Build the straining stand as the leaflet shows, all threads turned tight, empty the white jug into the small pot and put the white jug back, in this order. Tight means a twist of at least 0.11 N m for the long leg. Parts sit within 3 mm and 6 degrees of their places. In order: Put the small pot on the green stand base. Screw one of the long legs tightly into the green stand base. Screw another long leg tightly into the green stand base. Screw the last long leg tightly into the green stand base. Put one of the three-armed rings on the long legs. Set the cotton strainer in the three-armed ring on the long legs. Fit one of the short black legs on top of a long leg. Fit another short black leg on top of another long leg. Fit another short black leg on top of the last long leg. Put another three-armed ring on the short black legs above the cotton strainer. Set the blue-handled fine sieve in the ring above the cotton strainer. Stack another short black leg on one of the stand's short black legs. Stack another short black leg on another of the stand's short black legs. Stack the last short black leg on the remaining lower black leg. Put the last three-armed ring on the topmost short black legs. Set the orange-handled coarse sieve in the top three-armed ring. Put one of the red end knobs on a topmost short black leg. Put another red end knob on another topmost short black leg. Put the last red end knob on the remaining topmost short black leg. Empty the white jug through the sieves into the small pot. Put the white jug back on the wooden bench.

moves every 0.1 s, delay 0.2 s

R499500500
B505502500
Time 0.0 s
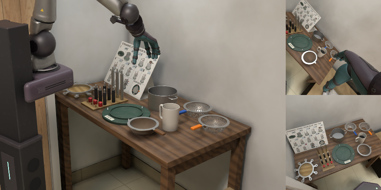C521 R500620667500600500560500580096t515488623i521606624m504606625r487607622l472604602e416516646

B516508500
R500500502 B530515500
B541520500
B545522499
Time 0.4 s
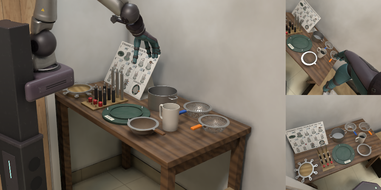C521 R501620670500600501560500580096t515488623i521606624m504606625r487607622l472604602e416516649

B541521499
B531516500
B516508500
hold
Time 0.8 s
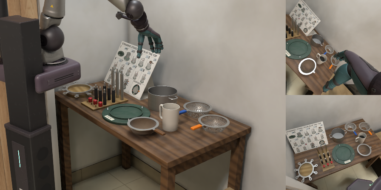C521 R505620693500600500560500580096t515488623i521606624m504606625r487607622l472604602e420516669

hold
hold
hold
hold
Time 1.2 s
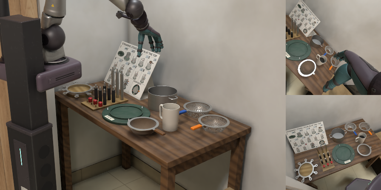C521 R505620693500600500560500580096t515488623i521606624m504606625r487607622l472604602e420516673

hold
hold
hold
R499501500
R499505500e500505500
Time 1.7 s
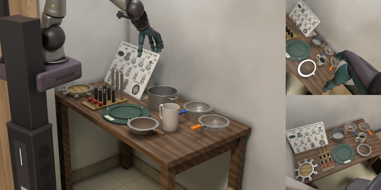C521 R505620694500600500560500580096t515488623i521606624m504606625r487607622l472604602e421516673

R499510500e500511500
R500516500e500517500
R500521500e500522500
R500527500e501525499
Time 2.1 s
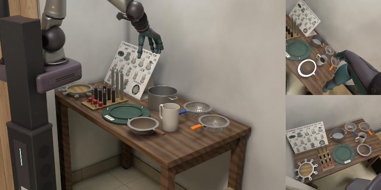C521 R505622694500600500560500580096t515488623i521606624m504606625r487607622l472604602e421518673

R499532499e503527498
R499531499e503527499
R499528500e501526500
R499526500e500526500
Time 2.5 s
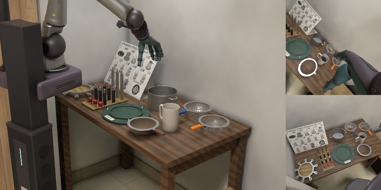C521 R505632694500600500560500580096t515488623i521606624m504606625r487607622l472604602e421526673

R499526500e500526500
R499525500e499526500
R500525500e500526500
R500525500e500526500
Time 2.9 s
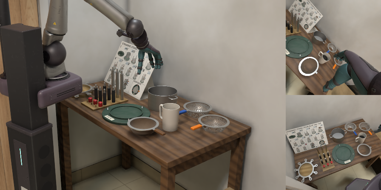C521 R505641694500600500560500580096t515488623i521606624m504606625r487607622l472604602e422535673

R500524500e499526500
R499525500e499526500
R499525500e499526501
R499526499e500526500
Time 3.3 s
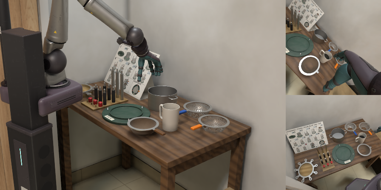C521 R505650694500600500560500580096t515488623i521606624m504606625r487607622l472604602e422544673

R499527499e501526500
R500526500e500526500
R500525500e500526500
R500524500e499526500
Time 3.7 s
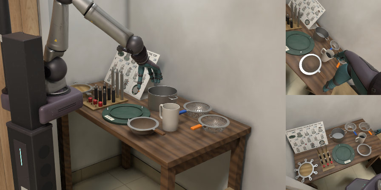C521 R505659694500600500560500580096t515488623i521606624m504606625r487607622l472604602e422552673

R499525500e499526500
R499526500e500526500
R499526500e500526500
R499525500e500526500
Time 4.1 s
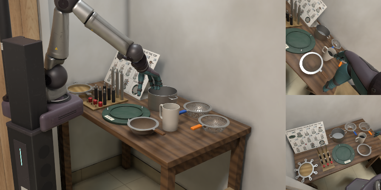C521 R505667694500600500560500580096t515488623i521606624m504606625r487607622l472604602e422561673

R499525500e499526501
R500522499e498526501
R500518499e496524502
R500512499e497517502
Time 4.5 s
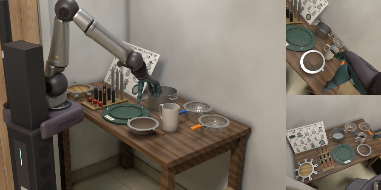C521 R505676694500600500560500580096t515488623i521606624m504606625r487607622l472604602e422570673

hold
hold
hold
hold
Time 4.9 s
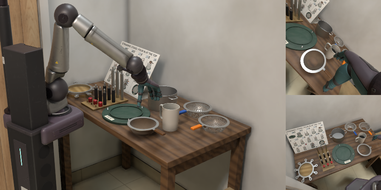C521 R505680694500600500560500580096t515488623i521606624m504606625r487607622l472604602e421576673

hold
Ri501500500r500489501l500498501
Ri502500500m501500500r500458494l502476507
Ri502500500m502500500r502437467l506446496
Rm502500500r503451448l507440468
Rl505464455
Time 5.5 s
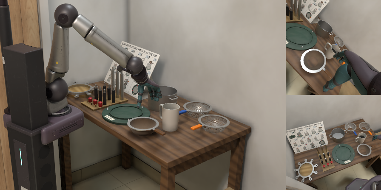C521 R505680694500600500560500580096t515488623i522605624m504606625r487588622l472596606e421576673

Rl501490466
Rl500501485
Rt500501500i500499500m500499500r500501495
R501498504t500512501i500485501m500488500l500501497
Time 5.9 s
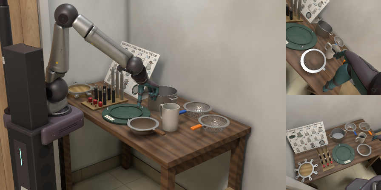C521 R505680694500600500560500580096t515488623i523606624m506606625r490539571l479538566e421576673

R503496509
R508495522t500514501i501488500m500488500
R512495536t500512500i501489500m500488500
R515499552t500513500i500488500m500488500
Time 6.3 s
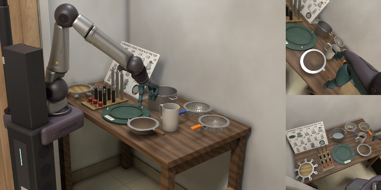C521 R506679695500600500560500580082t515498624i523593625m506597625r490540566l478539560e421576674

R515505564t500513500i500488500m500488500
R514510572501500499500t500511500i500488500m500488500
R510513575502501499500t500510500i500489500m500488500
R507515575503504497500t500509500i500495500m500489500
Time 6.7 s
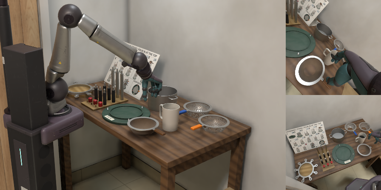C521 R510679710500600500560500580052t515513624i524578625m506582625r490540566l478539559e425577676

R503516575505509496500t500502500i500496500m500495500
R501516575507514493500t500503500i500498500m500497500
R498516575509519491500t500503499i500497499m500498499
R495517574510523489500t501511498i499495499m500494498r500500498l501500498
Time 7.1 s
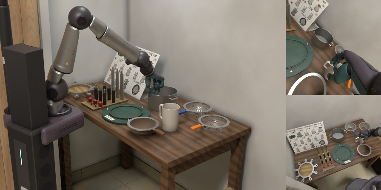C521 R514684736501600502563497578030t515523625i524569625m506568625r490540566l478539559e435580681

R493517573510525488500t500503500i500498500m500498500r500500499l501500500
R492518572509525487500t500507498i499497499m500497499r500500498l500500499e502515565
R491519572508525486500t499496501i500503501m500503501r500500501l500500501e504522568
R489521568506523487500e506528566
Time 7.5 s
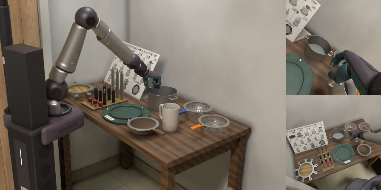C521 R514690762513598511578483560019t516530623i523564625m506564624r490540565l479539558e438583696

R488524562504519489500
R490523551503514492500
R493519536
R496513521501504498500
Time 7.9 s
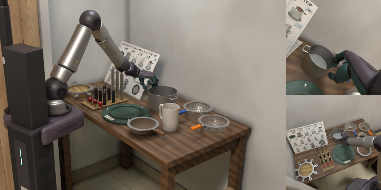C521 R512697786531594513587467536025t515527624i523567626m506567625r490540566l479539559e440591718

R498506509500502499500
R499502503
hold
hold
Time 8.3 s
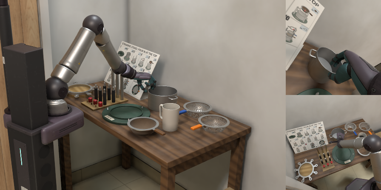C521 R510702796535593512588463529025t515527624i523567626m506567625r490540566l479539559e442598727

hold
hold
R500499498
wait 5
R500502499
R500506500501501500500
R501514500
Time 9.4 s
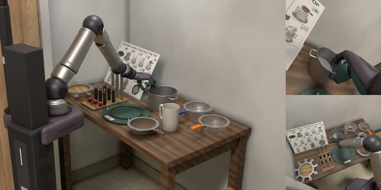C521 R510702796536593511588463529025t515527624i523567626m506567625r490540566l479539559e442598727

R501521500500502500500
R501527500
R500528500
R499523499
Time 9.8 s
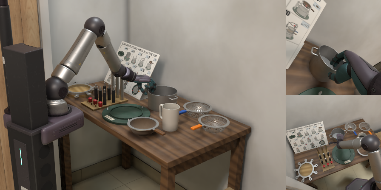C521 R511707796536593511589463527025t515527624i523567626m506567625r490540566l479539559e443600730

R499516499
R500508499
hold
hold
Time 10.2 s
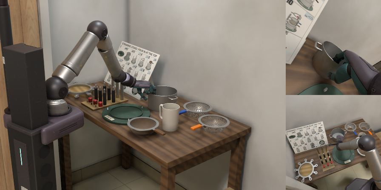C521 R511715796536593511589463527025t515527624i523567626m506567625r490540566l479539559e446605733

hold
Rt500506500i500494500m500495500
hold
Rt500506500i500493500m500495500
Rt500505500i500493500m500495500
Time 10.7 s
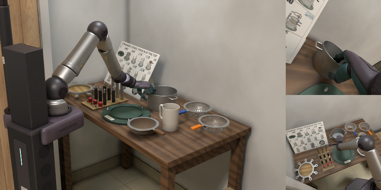C521 R511715796536593511589462527020t515529624i523564626m506564625r490540566l479539559e446606734

Rt500504500i500493500m500495500
Rt500504500i500493499m500495500
Rt500505500i500498499m500495500
Rt500505500m500495500
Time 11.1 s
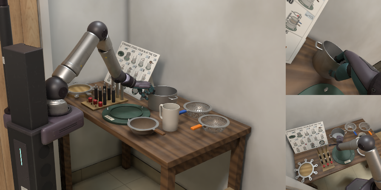C521 R511715796536593511589462527007t515535624i524556626m506558625r490540566l479539559e446606734

Rt500505500m500499500
Rt501506498i499495499m500496498
Rt502513494i498491497m500492495r500500497l500500498
Rt502519492i498488496m499489494
R499500499t502519492r500500497l501500497
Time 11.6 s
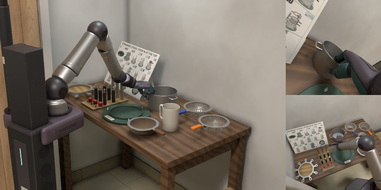C521 R511715796536593510589462527002t515539625i524555626m506556626r490540566l479539559e446606734

R499498499501500500500r500500497
R498494499501500499500l501501498
R498489499502500498500r500500497l500500498
R495482497
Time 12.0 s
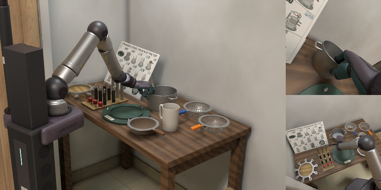C521 R511715796536593510589463527000t515539624i524553625m506554625r490540562l479539556e446606734

R490478494502500497500t503520492r500500497l500500498
R481476490501501497500
R473475485501501497500i497492497r500501498l500501498
R464477480501502497500
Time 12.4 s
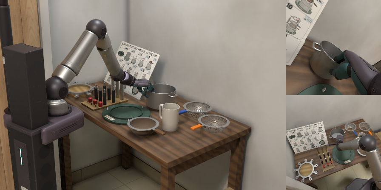C521 R509711795537592512588461526000t514539624i524552625m506555625r490540559l479540554e444603732

R455481474501502498500
R449486471501502499500r499501499l500501499
R445490467500502499500
R444494465500503499500
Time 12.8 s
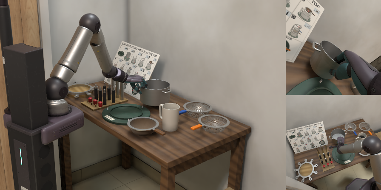C521 R498704790540591512588459524000t514539624i523552625m506555625r491541557l478541552e437595727

R444498463t505520492r500501499
R446501463500503500500
R450504464e486493496
R457505468500502500500e490496499
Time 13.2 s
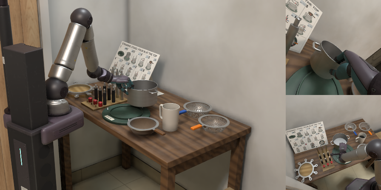C521 R479701779540591511588458522000t514539624i523552625m506555625r490542557l478541551e428588723

R465506473e491499502
R474506480500501499500e493501505
R482505486
R489503491
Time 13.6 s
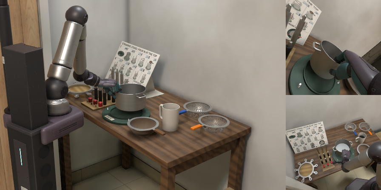C521 R464703768540591511589458520000t514539624i523552625m506555626r490543556l478541551e424586722

hold
R498500497
hold
hold
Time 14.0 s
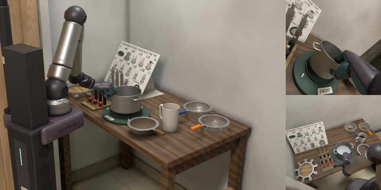C521 R459705765541591510589458520000t514539624i523552625m506555626r490543556l478541551e422586723

hold
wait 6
R501502499500501499500
R501506499500501500500
R501509500
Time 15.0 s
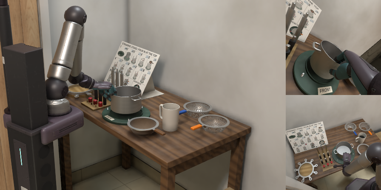C521 R459705765540591510589458520000t514539624i523552625m506555626r490543556l478541551e422587723

R501509499500500500500
R500508499
R500507499
R500506499
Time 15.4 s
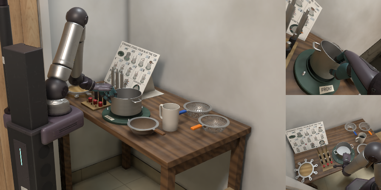C521 R459708765540591509589459519000t514539624i523552625m506555626r490543556l478541551e424588726

R500505499
R500504499
R500503499
hold
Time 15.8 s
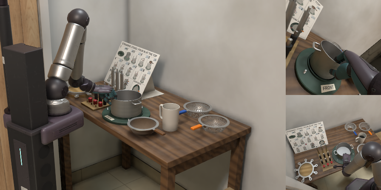C521 R459711765540591509589459519000t514539624i523552625m506555625r490543556l478541551e425591729

hold
hold
R500500499500500500500t504515495i499494498m500492496
Rt501505499i500498500m500497499
Rt500499500i500501500m500501500
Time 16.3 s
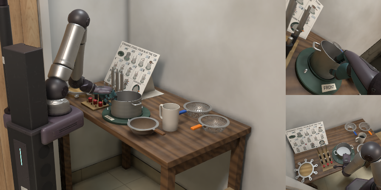C521 R459712765540591509589459519000t514539624i523552625m506555626r490543556l478541551e425591730

Rt500497500i500503500m499503500
Rt500495499i500504499m499505499
Rt501487499i500516500m500513499r500500503l500499501
Rt501490500i500512500m501510500r500499504l501498505
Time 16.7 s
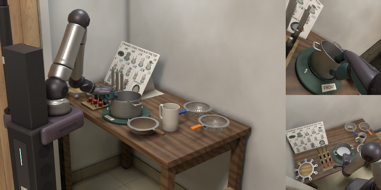C521 R459712765539591509589460519005t513536624i523555626m506558626r490543556l478541551e425591730

Rm501505500r500498507l500499504
Rt501499501r500498507
Rr500500505l500500502
Ri501500500r500500505
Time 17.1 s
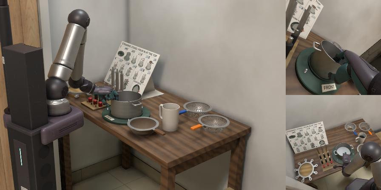C521 R459712765540591509589459519027t514526624i523567625m506568625r490541562l478540555e425592730

Rr500500502
Rl500500502
Rr500500499
hold
Rl501500501
Rr500500499
Rl501499501
hold
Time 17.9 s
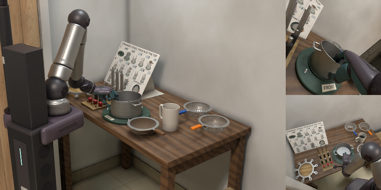C521 R459712765540591509589459519026t515526625i524567625m506567625r490540566l479539559e425592730

R500497499
R500493499
R500485499500499500500
R501475500500497500500
R501465505500491501500
R502458513500483502500
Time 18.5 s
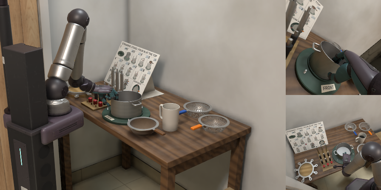C521 R459710765540591509589459519026t515526625i524567625m506567625r490540566l479539560e424590728

R502456526499472503500
R503457540498462504500
R503461552496455506500
R503465560493451507500
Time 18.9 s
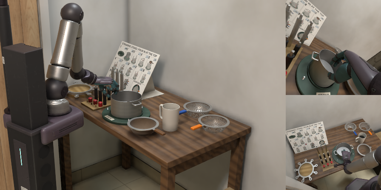C521 R460697769536592515585461535026t515526625i524567625m506567625r490540566l479539560e419581712

R502469564489449508500
R502471566484449508500
R502473567480451508500
R501475567478454506500
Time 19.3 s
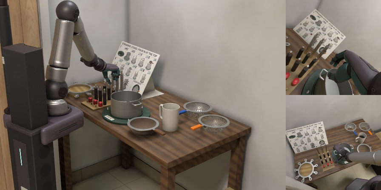C521 R459685790517596524557471577026t515526625i524567625m506567625r490540566l479539560e418577700

R499478567477461505500
R497482567478470503500
R495487566480480501500
R494495561482489500500
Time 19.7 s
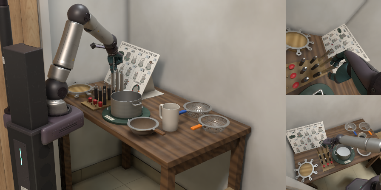C521 R459677812501600504509496600026t515526625i524567625m506567625r490540566l479539560e429583711

R493503553484495499500
R495508539488499499500
R496509525492500499500
R498506511
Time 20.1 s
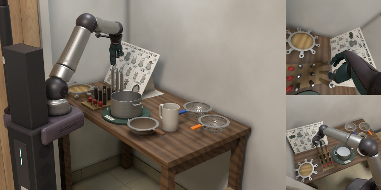C521 R458675833501598481491519598026t515526625i524567625m506567625r490540566l479539560e434599735

R499503504
hold
hold
hold
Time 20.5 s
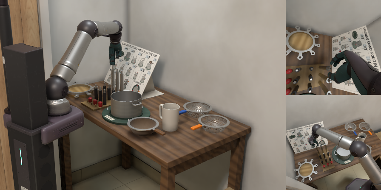C521 R457677839502596474491526596026t515526625i524567625m506567625r490540566l479539560e433607743

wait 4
R500501498t500501500i500499500m500499500
R501505498500500499500
R501512498
R501519498
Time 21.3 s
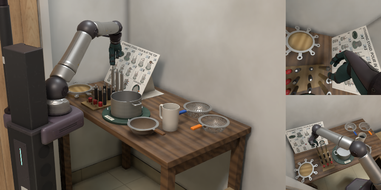C521 R457678839502597474491526596026t515526625i524567625m506567625r490540566l479539560e433607744

R500523498
R500524498
R500519498501499500500
R500513498
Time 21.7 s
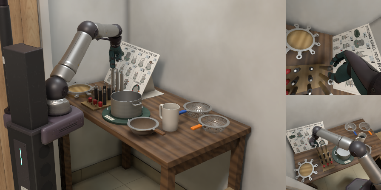C521 R457683839503596474491526596024t515527625i524566625m506566625r490540566l479539560e433608744

R500507498
hold
hold
hold
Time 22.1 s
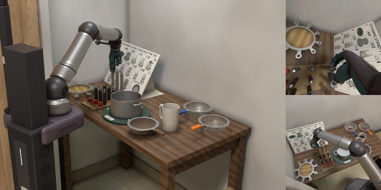C521 R457689839503597474490526596024t515527625i524566625m506566625r490540566l479539560e434609745

hold
Rt500506500i500495500m500495500
hold
Rt500506500i500495500m500495500
Rt500501499m500495500
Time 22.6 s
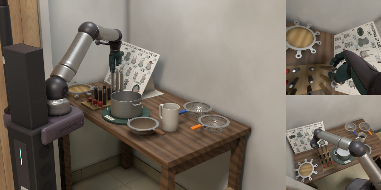C521 R457689839503597474490526596019t515530625i524564626m506564625r490540566l479539560e434609745

Rt500505498i499498499m500499499
Rt501510497i499496499m500498499r500500498l500501498
Rt501513497i499496499m500497498r500500497l501500497
Rt501511497r500500497l501500497
R501498499i499494498m500495498r500500497l501500497
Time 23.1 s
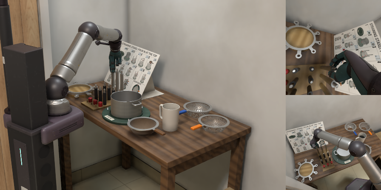C521 R457689839503597475490526596015t515532624i524562625m506562625r490540565l479539559e434609745

R501496499r500500497
R500492499r500500497l500500498
R500485498r500500497l500500498
R499475496501500500500
